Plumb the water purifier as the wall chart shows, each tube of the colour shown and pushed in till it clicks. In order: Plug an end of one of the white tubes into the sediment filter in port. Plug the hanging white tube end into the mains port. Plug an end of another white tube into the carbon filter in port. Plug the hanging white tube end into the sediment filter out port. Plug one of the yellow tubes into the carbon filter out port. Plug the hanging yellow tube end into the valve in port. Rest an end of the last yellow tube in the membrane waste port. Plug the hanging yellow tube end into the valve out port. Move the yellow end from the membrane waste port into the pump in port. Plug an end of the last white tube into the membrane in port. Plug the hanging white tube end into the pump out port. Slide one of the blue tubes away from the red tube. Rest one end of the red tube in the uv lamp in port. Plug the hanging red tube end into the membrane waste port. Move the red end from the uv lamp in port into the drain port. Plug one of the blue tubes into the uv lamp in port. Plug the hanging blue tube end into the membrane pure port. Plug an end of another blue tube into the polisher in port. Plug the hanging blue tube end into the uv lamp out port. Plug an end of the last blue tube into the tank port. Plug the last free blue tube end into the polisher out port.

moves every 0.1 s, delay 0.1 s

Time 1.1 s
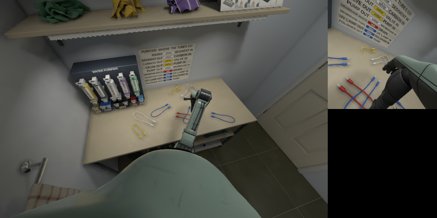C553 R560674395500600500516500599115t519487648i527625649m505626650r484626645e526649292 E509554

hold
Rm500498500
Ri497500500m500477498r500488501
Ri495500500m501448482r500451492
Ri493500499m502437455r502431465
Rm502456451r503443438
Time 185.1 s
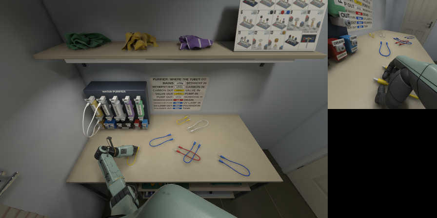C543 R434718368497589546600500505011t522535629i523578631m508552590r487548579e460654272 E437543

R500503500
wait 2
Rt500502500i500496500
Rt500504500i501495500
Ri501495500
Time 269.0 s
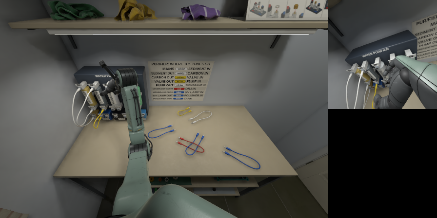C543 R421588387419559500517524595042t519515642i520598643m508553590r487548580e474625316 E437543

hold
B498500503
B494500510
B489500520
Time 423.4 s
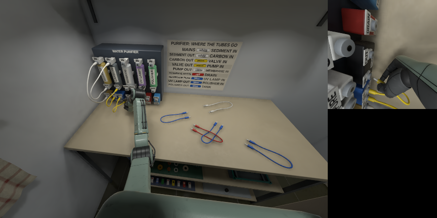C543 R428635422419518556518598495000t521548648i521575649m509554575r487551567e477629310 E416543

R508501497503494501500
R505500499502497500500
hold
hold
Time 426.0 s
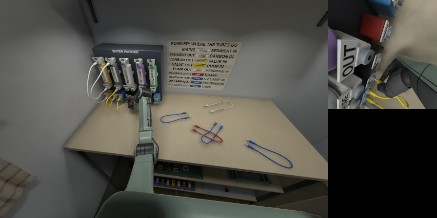C543 R432635425412516545522597507000t521548648i521575649m509554575r487551567e481626313 E416543

R503500503t504529487i505471488
R502500503t505534483i506467485
R501499504t505537480i505462481
R502497505t506541477i503458477
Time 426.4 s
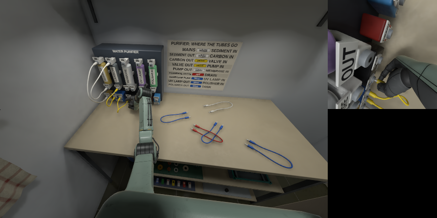C543 R432635426412517545522597507000t521549647i525575650m509554575r487551567e482625313 E416543

R502498504t507542475i507456475
Rt508542475i508457476
hold
hold
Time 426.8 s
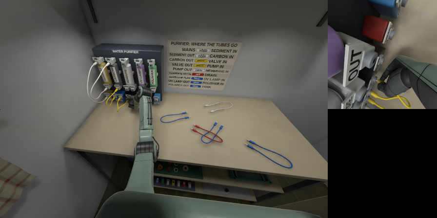C543 R432635427412516545522597507000t521549647i521575649m509554575r487551567e482624314 E416543

hold
hold
hold
hold
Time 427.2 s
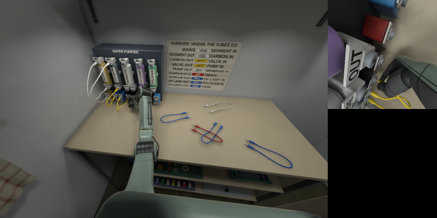C543 R432635427412516545522597507000t521549647i521575649m509554575r487551567e482624314 E416543

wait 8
Rt505541476
hold
hold
R501500502
R501499504
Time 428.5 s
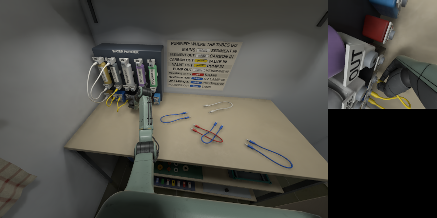C543 R432635427412516545522597507000t522549647i521575649m509554575r487551567e482624314 E416543

R502499506
R502499509
R502498512
R502497513
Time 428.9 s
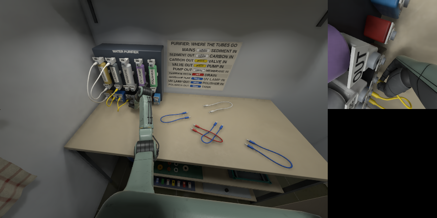C543 R432635429412516545522597507000t522549647i521575649m509554575r487551567e482622316 E416543

R501495512t505542475
R500493511
hold
hold
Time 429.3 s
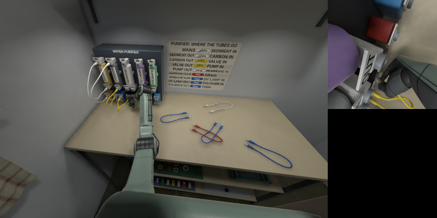C543 R433634430412517544522597505000t518551646i521577649m509554575r487551567e482620318 E416543

hold
R501497505
R500499502
R500501498
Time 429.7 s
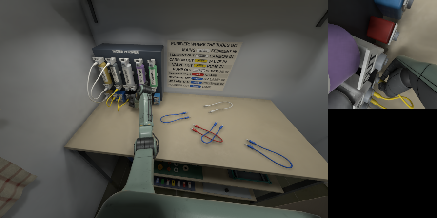C543 R433634430412517545522597505000t518552646i521577649m509554575r487551567e482620317 E416543

R500502496
R501502496
hold
hold
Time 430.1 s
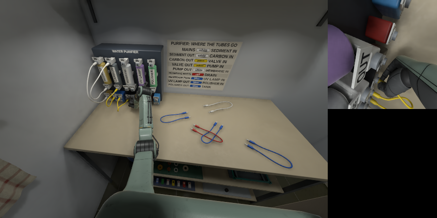C543 R432634428413516546522597507000t520551647i521576649m509554575r487551567e481623315 E416543

R500502497
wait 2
R500499500500500500500
hold
R500500499
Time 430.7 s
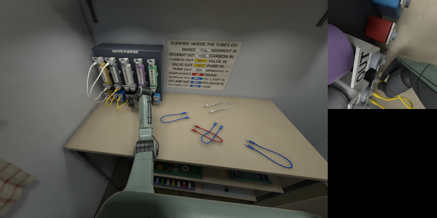C543 R432634429413516546522597507000t520551646i521577649m509554575r487551567e481623315 E416543

hold
R500500500
hold
Rt505540476
hold
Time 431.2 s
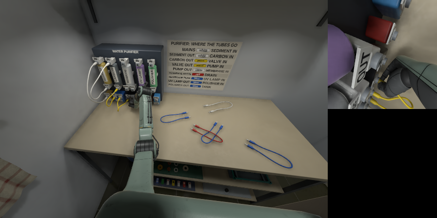C543 R432634429413516546522597507000t520551646i521577649m509554575r487551567e481622315 E416543

Rt503530485i506466486
R500501498t501509497i502490498
R500501497t501500500i500501500
R500501497t500500499
Rt500500499i500501499
R500501499i500501500
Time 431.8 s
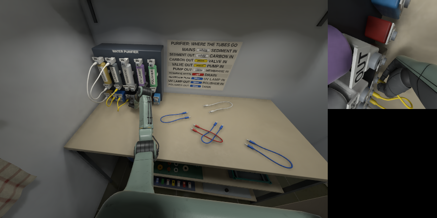C543 R432634428413516546522597507000t521548647i521578650m509554575r487551567e482623315 E416543

Rt499499499i500503500
Rt499491500i499507500m500499505r500498504
Rt498484501m499499507r500497507
Rt499485502i499503501m499500507r500497508
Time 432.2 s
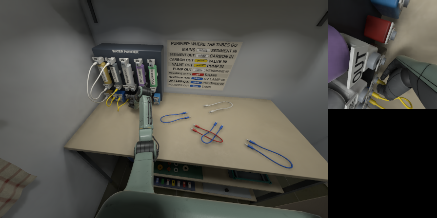C543 R432635428413516546522597507007t520542647i520583649m509553578r487550570e482623314 E416543

Rt499493501i499499500m500500507r500499507
Ri500498500m500499506r500500505
R501499499i500497500
R504499498i500497500m500500503
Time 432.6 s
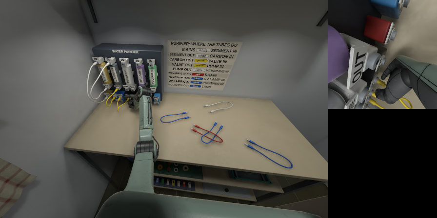C543 R432635428413516546522597507018t519531648i520584650m508552587r487548579e482623314 E416543

R509497496i500497500r500500501
R514491493500499499500
R518486489501497499500
R526483484504494497500
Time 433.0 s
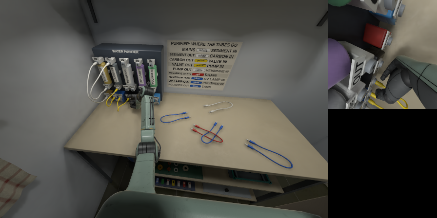C543 R437632425412517545523597508016t519532648i520581650m508552589r487548580e483625314 E416543

R535484481507491495500
R544487480510487493500
R552490481512484491500
R556491484513483490500
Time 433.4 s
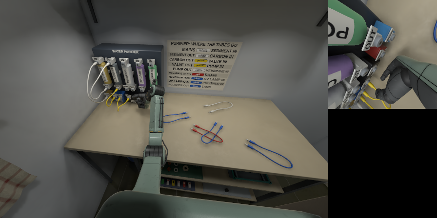C543 R454626417408520533529593523016t519532648i520581650m508552589r487548580e492628311 E416543

R557492487514483490500
R557491492515482490500
R557491498515481489500
R553493507515481488500
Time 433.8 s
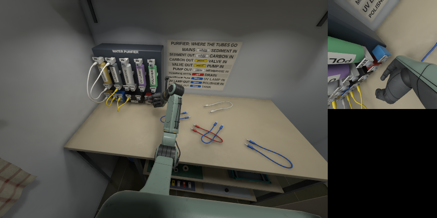C543 R479622411406530514533580551016t519532648i520581650m508552589r487548580e505627311 E416543

R547496514515481488500
R535498519515482489500
R525500523514484490500
R517502522511487492500
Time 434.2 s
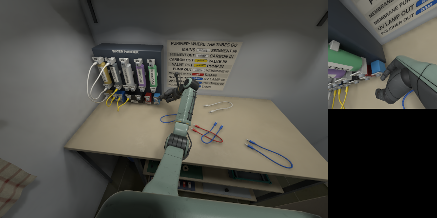C543 R498622417411545495526560575016t519532648i520581650m508552589r487548580e517614317 E416543

R510503518509491493500
R504503512506495495500
R500501506
R499500502501500499500
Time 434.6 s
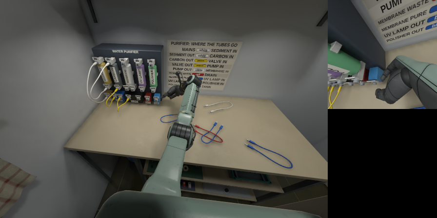C543 R502623423416552489520550585016t519532648i520581650m508552589r487548580e520601322 E416543

hold
hold
hold
hold
Rt500496501i499505501
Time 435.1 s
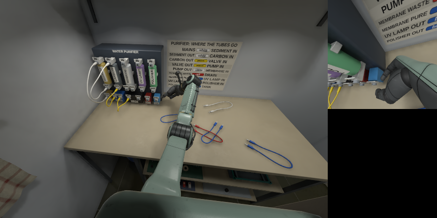C543 R502623424416553490520549585016t519532648i520581650m508552589r487548580e520601322 E416543

Rt500484503i499519503
Rt500468502i499533501
Rt501463498i501533497
Rt501473496i501523495
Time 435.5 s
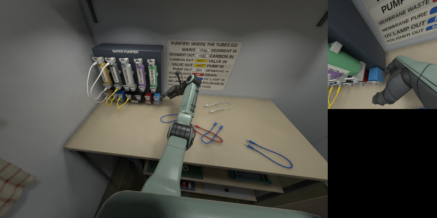C543 R502623424416553490521549585055t519507651i519609652m508552589r487548580e520601322 E416543

hold
hold
Rt500498500i500506498
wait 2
R500499500t500506501i500499500
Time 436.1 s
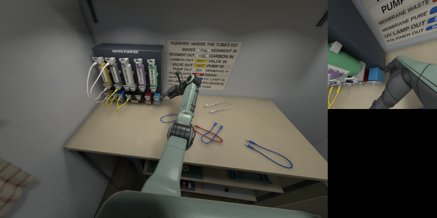C543 R502623424416553490521549585081t520487647i520621650m508552589r487548580e520601322 E416543

R500498500t500509501i500496500
Rt500511501i500493500
Rt500510500i500494499
Rt500510500i500495498
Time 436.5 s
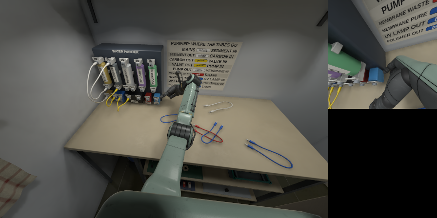C543 R502623424416553490521549585066t520498649i520613651m508552589r487548580e520601322 E416543

Rt499511500i499494499
Rt500509498i500493500
Rt500510491i500491495
Rt501511484i500490490
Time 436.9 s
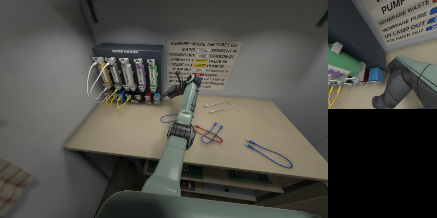C543 R502623424416553490521549585048t520511648i520604650m508552589r487548580e520601322 E416543

Rt502509483i501490485 B495500500
Rt502505489i502491486 B485500500
Rt501506495i502491491 B473500500
Rt501508499i502491497 B463500500
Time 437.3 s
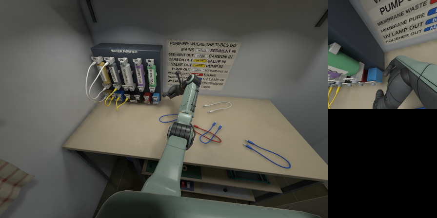C543 R503623424416553490521549585029t522523629i522589632m508552589r487548580e520601322 E416543

Rt500510499i501494499 B455500500
Rt500507500i501495500 B449500501
Rt500502500i500495500 B445500501
Ri500496500 B445500501
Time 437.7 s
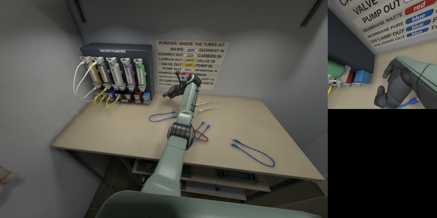C543 R502623424416553490521549585015t522533629i523581630m508552589r487548580e517601322 E416543

Rt500501500 B446500500
Rt500503500 B450500500
Rt500502499i500497499r500500499 B456500501
Rt500500499i500499500r500501500 B464500501
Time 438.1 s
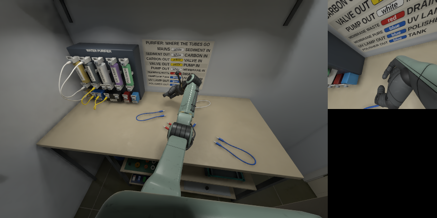C543 R502623424416553490520549585012t522534629i523578630m508552589r487548580e517601322 E416543

Rt500501500r500500501 B474500500
Ri500501500r500500501 B485500500
Ri500501500 B493500498
B490500489
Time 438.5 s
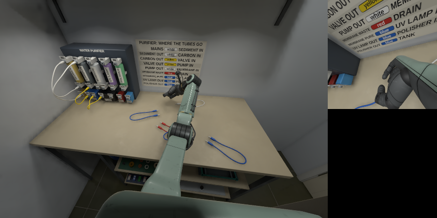C543 R502623424416553490520549585011t522535629i523577630m508552589r487548580e519601322 E416543

B480500475
R505500499 B468501461
R507499499 B459502451
B455502447
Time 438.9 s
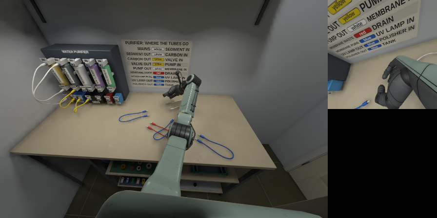C543 R503623423416553490521549585011t522535629i523577630m508552589r487548580e516601322 E416543

R501499500 B456502449
B460502453
B468501462
R498500499 B479501476
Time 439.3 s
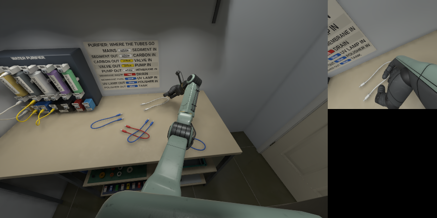C543 R503623424416553490520549585011t522535629i523578630m508552589r487548580e517600323 E416543

B491500489
R494500500 B504500491
B515500480
R499500500 B525500465
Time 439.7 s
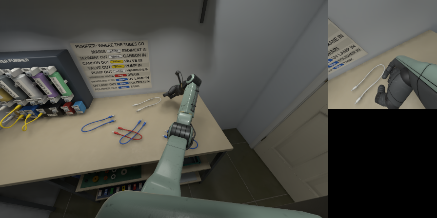C543 R502623424416553490520549585011t522535629i523578630m508552589r487548580e520601322 E416543

R502500500 B532499454
B536499449
B535499450
B531499456
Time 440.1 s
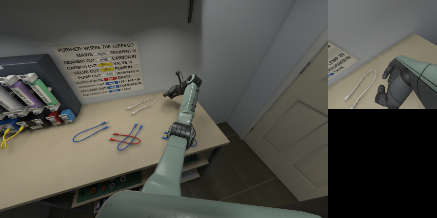C543 R503623424416553490521549585011t522535629i523578630m508552589r487548580e521601322 E416543

B523499466
B513500482
R500500499
R499499499
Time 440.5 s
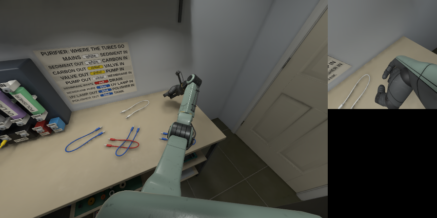C543 R503623424416553490521549585011t522535629i523578630m508552589r487548580e521601322 E416543

hold
hold
hold
R500500500
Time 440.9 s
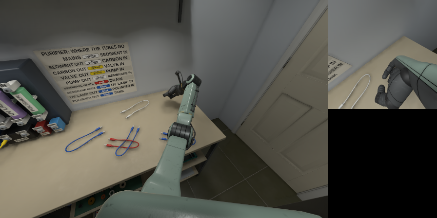C543 R502623424416553490521549585011t522535629i523578630m508552589r487548580e520601322 E416543

hold
hold
E508500
E532500
E564500
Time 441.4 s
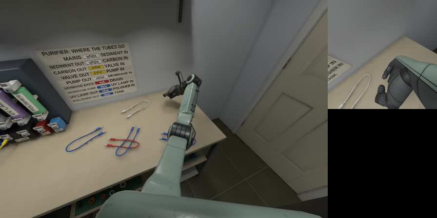C543 R504623424416553490521549585011t522535629i523578630m508552589r487548580e521601322 E416543

E591500
E601500
E591500
E561500
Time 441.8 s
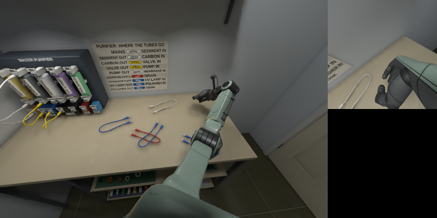C543 R576623409418553523551549570011t522535629i523578630m508552589r487548580e554601308 E438543

hold
hold
hold
hold
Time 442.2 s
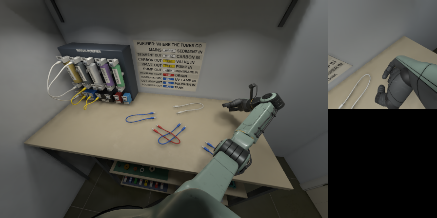C543 R602623395423553535562549562011t522535629i523578630m508552589r487548580e565601299 E447543

hold
hold
R492502503501496498500
R483505506503491496500
R470509511506484492500
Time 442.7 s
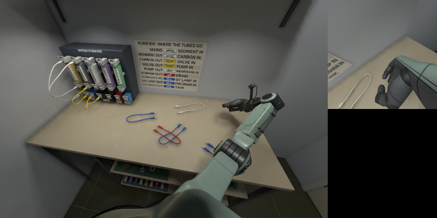C543 R601623396423554533560547565011t522535629i523578630m508552589r487548580e565601300 E447543

R460512514508478489500
R453513516509475488500
R450514516509474488500
R449515516509473487500
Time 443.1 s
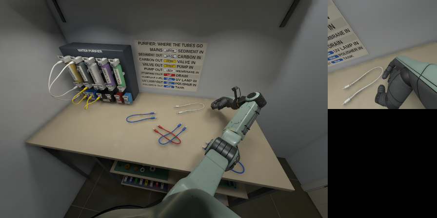C543 R583629401425564514540529587011t522535629i523578630m508552589r487548580e559605304 E447543

R449514516510473487500
R449514515510473487500
R449514514509474488500
R449514514509475488500
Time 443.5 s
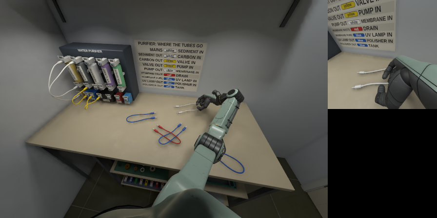C543 R558637408440580493500509600011t522535629i523578630m508552589r487548580e546607313 E447543

R453513512509477489500
R465509509507482492500
R478506505504488495500
R490502502502495497500
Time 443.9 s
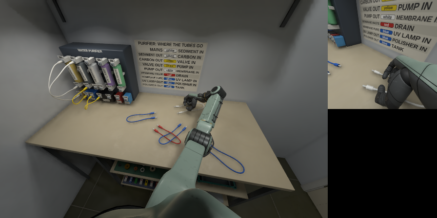C543 R543642412453587487474501597011t522535629i523578630m508552589r487548580e540607317 E447543

R497500500501499499500
R500500500
hold
hold
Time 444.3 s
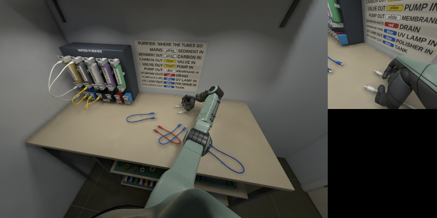C543 R542643412455588487472500596011t522535629i523578630m508552589r487548580e538608318 E447543

hold
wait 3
R496504497
R491509493500499500500
R486514490500498500500
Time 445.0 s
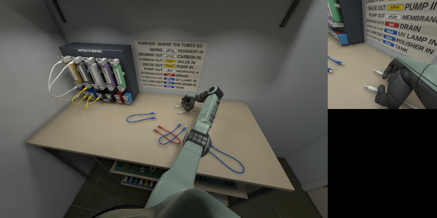C543 R540644412455588487472500596011t522535629i523578630m508552589r487548580e538609318 E447543

R483518490500498500500
R487518492500498500500
R494515496
R498510499
